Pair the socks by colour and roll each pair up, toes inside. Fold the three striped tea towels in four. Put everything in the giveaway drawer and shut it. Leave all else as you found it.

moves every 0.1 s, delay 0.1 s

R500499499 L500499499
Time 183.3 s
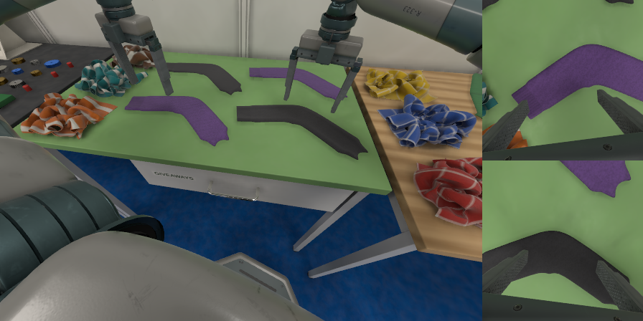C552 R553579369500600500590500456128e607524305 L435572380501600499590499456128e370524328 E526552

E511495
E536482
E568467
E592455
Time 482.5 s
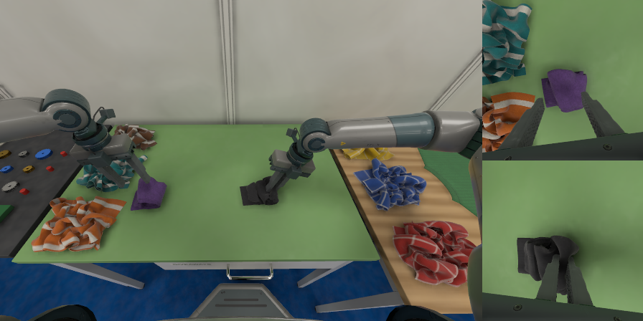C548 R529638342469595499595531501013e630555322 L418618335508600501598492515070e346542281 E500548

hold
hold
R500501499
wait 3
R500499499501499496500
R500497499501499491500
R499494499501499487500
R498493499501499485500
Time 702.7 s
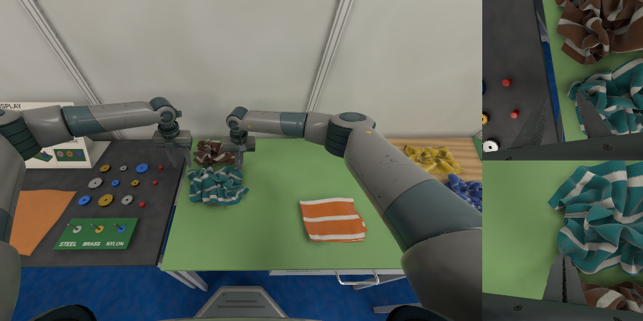C548 R503659385500600500400500499002e576573342 L439646377500600500600500502051e378559321 E500548

R537496500
R536498500
R536498500
R536499501
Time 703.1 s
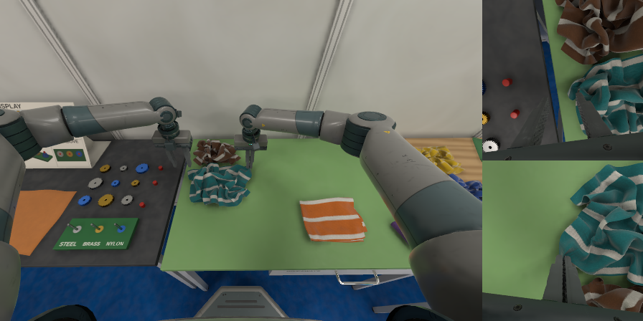C548 R514658386500600500400500499002e586572340 L439646377500600500600500502051e378559321 E500548

R535499501
R536499501
R536499500
R536499500
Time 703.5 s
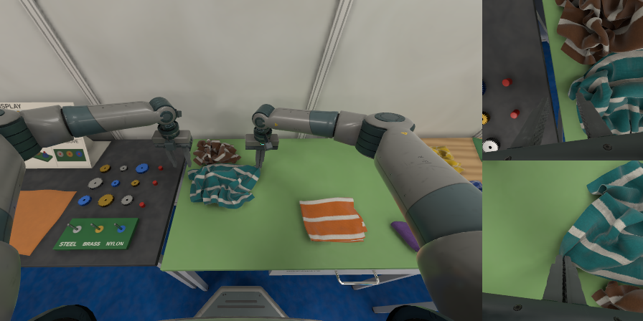C548 R524658386500600500400500499002e593571339 L439646377500600500600500502051e378559321 E500548

R536500500
R537500500
R537500500
R538500500
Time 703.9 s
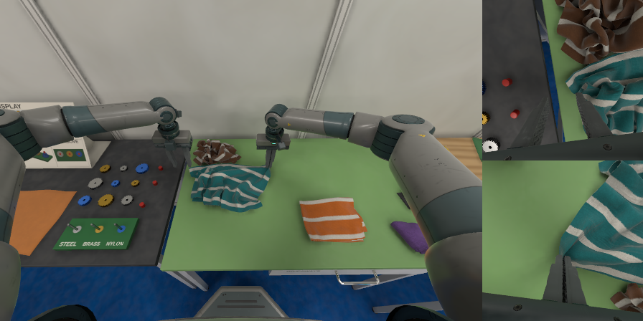C548 R537658387500600500400500499002e604571335 L439646377500600500600500502051e378559321 E500548

R538500500
R538500500
R538500500
R539500500
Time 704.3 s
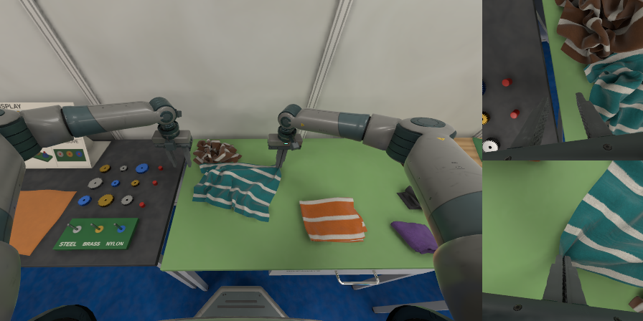C548 R549658387500600500400500499002e612570331 L439646377500600500600500502051e378559321 E500548

R539500500
R538500500
R528500500
R516499499
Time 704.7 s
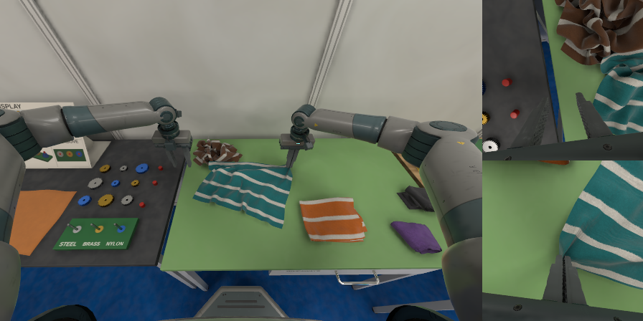C548 R561658388500600500400500499002e619570327 L439646377500600500600500502051e378559321 E500548

R506499499
hold
hold
hold
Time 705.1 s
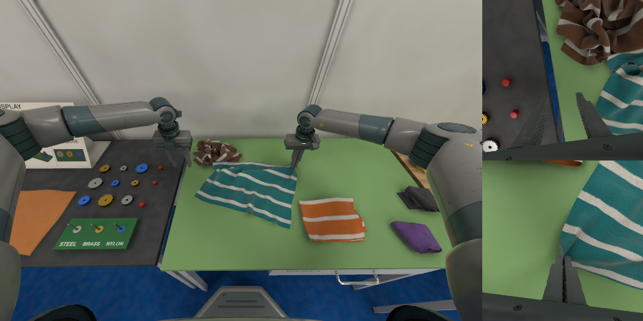C548 R563658388500600500400500499002e620570327 L439646377500600500600500502051e378559321 E500548

hold
hold
hold
R499499499
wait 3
R502499499501499500511 L500499498500501500500
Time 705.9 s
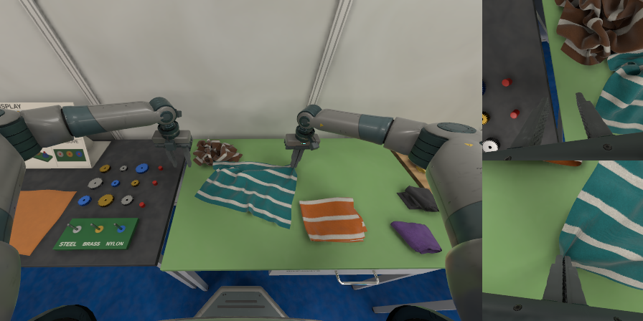C548 R563658388500600500400500499002e619570327 L439646377500600500600500502051e378559321 E500548

R504499499501499500524 L501499497
R505500499 L502499495500502500500
R505500499500500500513 L504499494500502500500
L505499492500502500500
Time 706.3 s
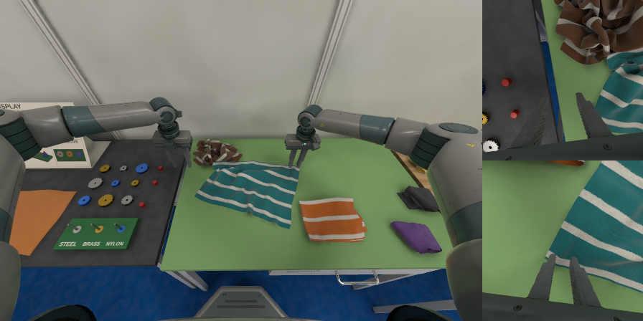C548 R564659388500600500400500498038e620570326 L440646377500600500600500501051e378559321 E500548

R503498498500500500505 L506499491500502500500
R501491496 L508499488500504500500
R500483494500500500505 L510499485500507500500
R498477491 L513500481500509500500
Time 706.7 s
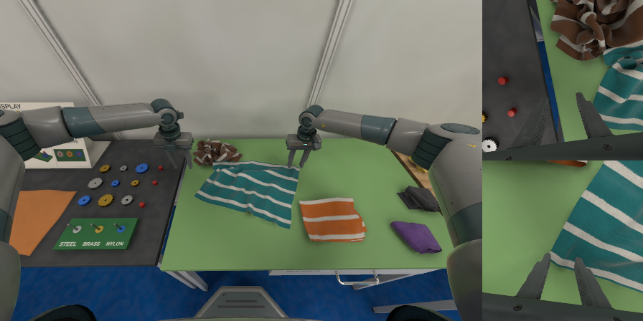C548 R565658387500600500400500498050e621569326 L442646374500600500600500497051e377559321 E500548

R497475487e506486499 L514501479500509500500e504499503
R495481481500502500500 L515502479500509500500
R493489476500503500500 L515502479500508500500
R490496468500505500500 L515502480500508500500
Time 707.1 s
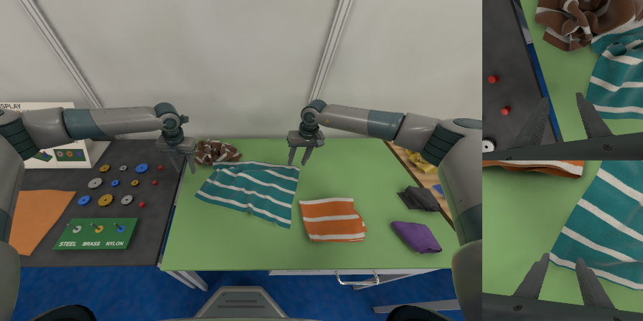C548 R564650383500600501400500499049e624565325 L446647368500600500599500487051e378558321 E500548

R485499462500506500500 L515503479500508500500
R482500455500506500500 L515504479500508500500
R479500450500506500500 L514505480500508500500
R477500446499506500500 L514506480500508500500
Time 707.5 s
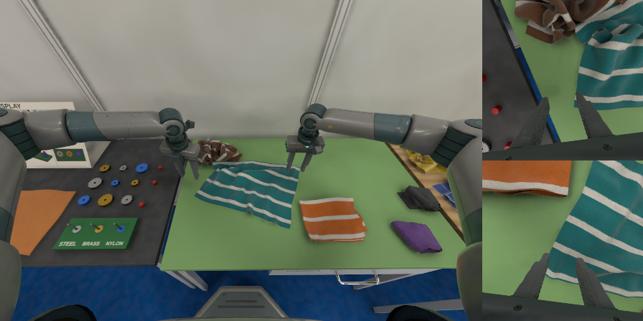C548 R559650372500600501400500505049e628565322 L451648362500600500598500479051e379559322 E500548

R476501444499506500500e502503498 L513507481499508500500
R476501444499506500500 L513507482500508500500
R477501445500507500500 L512507483500508500500
R479501448499507500500 L511507485500508500500
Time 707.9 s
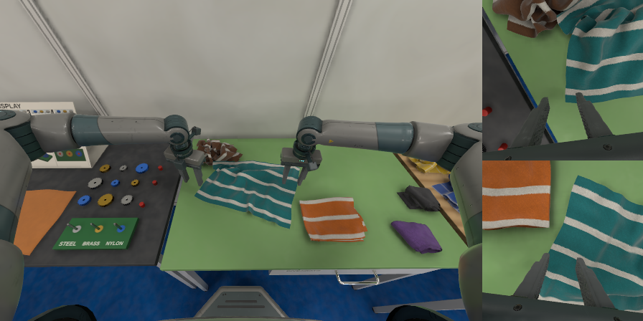C548 R553651357501600501401500511049e628566321 L455650357500600500596500471051e380560323 E500548

R481501452499506500500 L510507486500507500500
R484503456499506500500 L509508488500506500500
R485505458500506501500 L508509489500505500500
R487508459500506500500 L507510490500505500500
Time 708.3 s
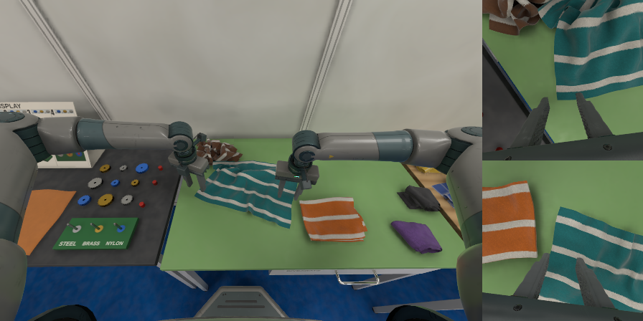C548 R546651340501600501402501519049e627570322 L458653352500600500593500463051e382563324 E500548

R487511460500505500500e494514502 L506510491500504500500
R488514463499505500500 L506511492500504500500
R489515467499505500500 L505511493500504500500
R492515474499506500500 L504511494500504500500e505503503
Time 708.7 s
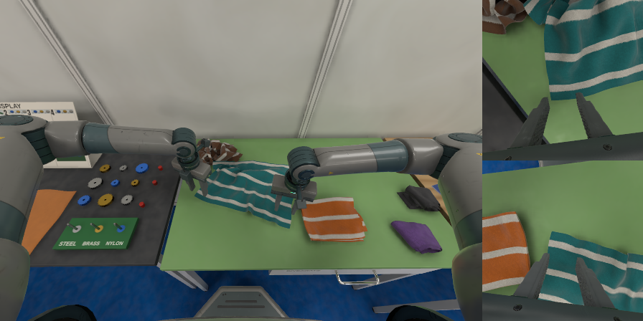C548 R542655328501600501403500525049e625575322 L460656350499600500591501458051e383565325 E500548

R494514480500505500500 L503510496500504500500e504504502
R497512488 L502510497e504504502
R499511493 L501510498
R500510497500501500500 L500510498
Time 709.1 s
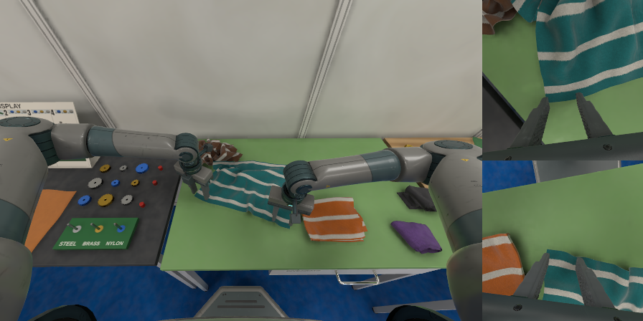C548 R540660322501600500405501530049e624580322 L461660349499600500589501455051e384566325 E500548

R500510498 L500509499
R500509499 L500508499
R500508499 L500507499
L499505499
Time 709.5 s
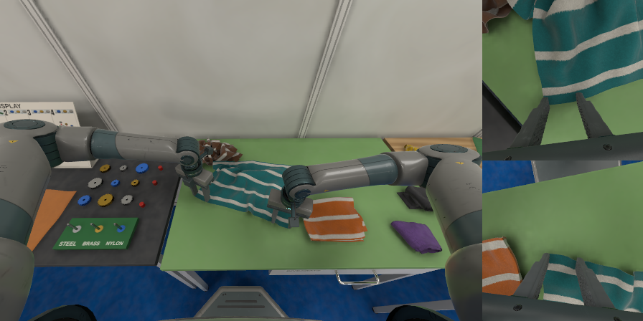C548 R541663321501600500405501531049e623582321 L461663349500600500589500455051e385568325 E500548

hold
hold
L500500499
hold
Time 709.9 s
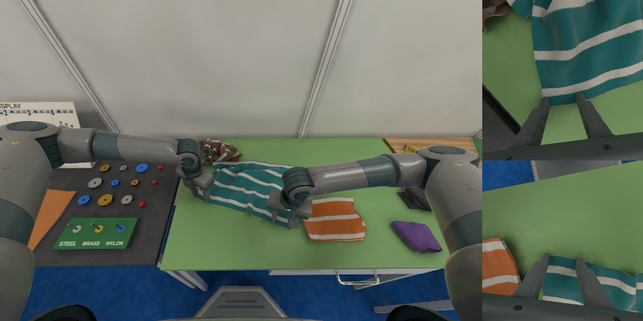C548 R541664321501600500405501531049e623582321 L461664349499600500589500455051e385569325 E500548

hold
R501499501500500501500 L500499499500500499500
R502499503
L500499499
R502499501
hold
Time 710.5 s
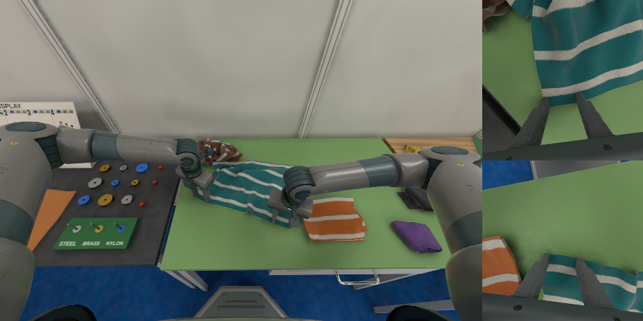C548 R541664322500600500405500531049e624582320 L461664349500600500589500455051e384569325 E500548

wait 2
R500500499
R500501499 L500501499
R500502499 L500502499
R500502499 L500504499
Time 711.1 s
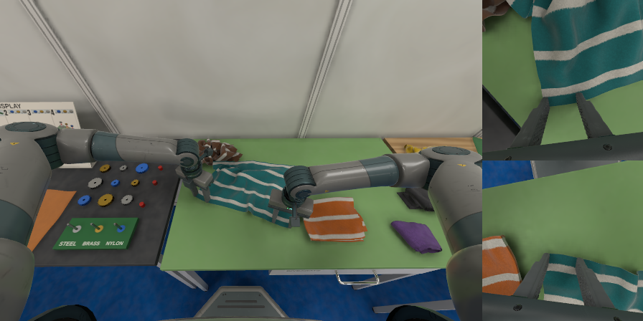C548 R541664322500600500405500531049e625582320 L461664349500600500589500455051e384569325 E500548

R500503499 L500504499
R500503499 L500505499500500500497
R500504499
hold
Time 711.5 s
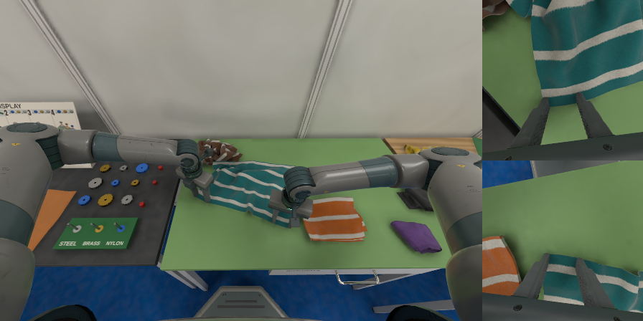C548 R541665323500600500405500531050e625582320 L461665349500600500589500455048e385570325 E500548

R500504499500501500493 L500504499500501500495
R499503499 L500503499
hold
hold
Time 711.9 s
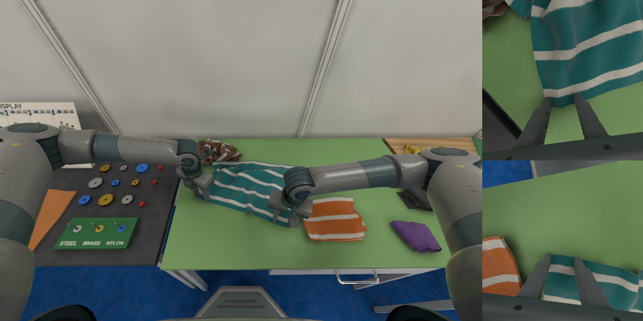C548 R541665323500600501405500531043e624583321 L461665349501600500589500454043e385570325 E500548

R499502500500500500494 L500503499500500501494
R498502500 L501503498
R498502500500500500494 L502503498500500500494
R497502501 L503503497
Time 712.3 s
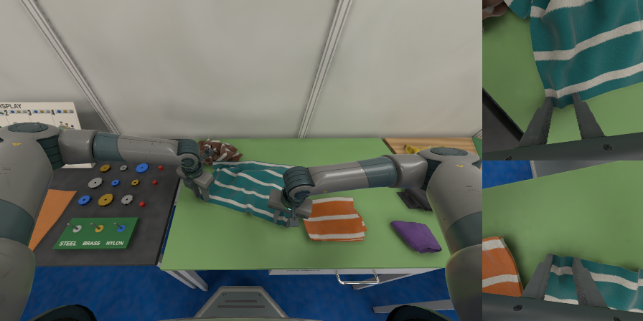C548 R541665323500600500405500531031e624583321 L462665349500600500589500454032e385570325 E500548

R496502501500500500495 L504503497500500500494
R495502501 L505503496
R495502501500500500494 L505503496500500500494
R494502501 L505503495
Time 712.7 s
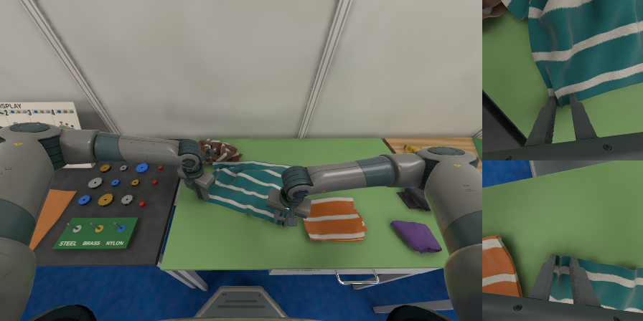C548 R540665323500600500405500531020e623583322 L463665349500600500589500454020e386570326 E500548

R494502501500500500494 L505503495500500500495
R494502501 L505503495
R495502501500500501495 L505503496499500500494
R495502501 L505503496
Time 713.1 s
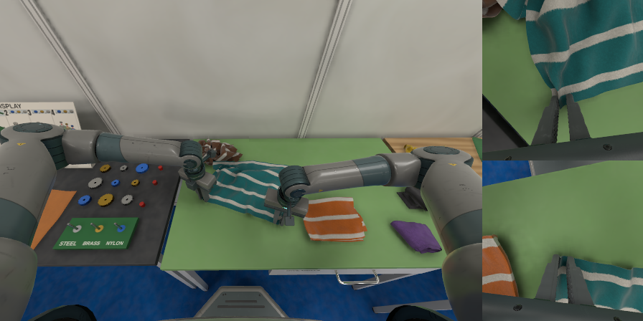C548 R538665323500600500405500531011e621583322 L464665348500600501589500454010e387570326 E500548

R496502501500500501495 L504503496500500500496
R496502501 L503503497
L502503497
hold
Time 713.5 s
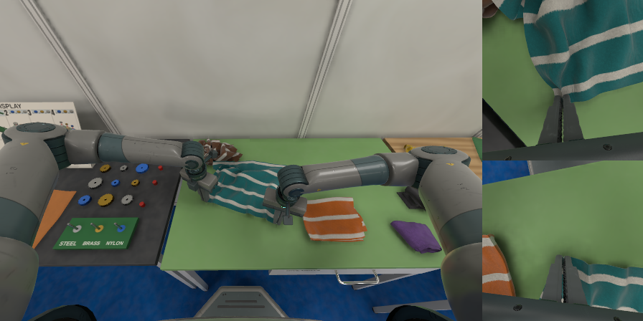C548 R537665324500600500405500531004e620583323 L465665347500600501589500454004e387571327 E500548

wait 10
L500504498
hold
L500503498
R499503500
hold
hold
R500502499
hold
L500504499
hold
L500503498
